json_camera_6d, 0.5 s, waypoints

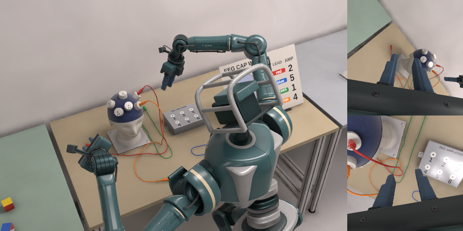R -30 -131 1822, -28 79 55, 53 -36 77, 37. L -283 98 1400, -38 -21 90, 56 -83 4, 27. Base. Camera 2116, -3 -75 -66
{"right": {"position": [-0.030, -0.131, 1.822], "rotation": [-0.803, -0.505, 0.317, 0.528, -0.355, 0.771], "gripper": 0.037}, "left": {"position": [-0.283, 0.098, 1.400], "rotation": [-0.735, -0.523, -0.432, 0.563, -0.825, 0.042], "gripper": 0.027}, "base": [0.000, 0.000, 0.000]}

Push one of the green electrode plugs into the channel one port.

{"right": {"position": [-0.046, -0.113, 1.970], "rotation": [-0.675, -0.738, 0.007, 0.559, -0.506, 0.657], "gripper": 0.037}, "left": {"position": [-0.283, 0.098, 1.401], "rotation": [-0.734, -0.523, -0.433, 0.563, -0.826, 0.042], "gripper": 0.027}, "base": [0.000, 0.000, 0.000]}
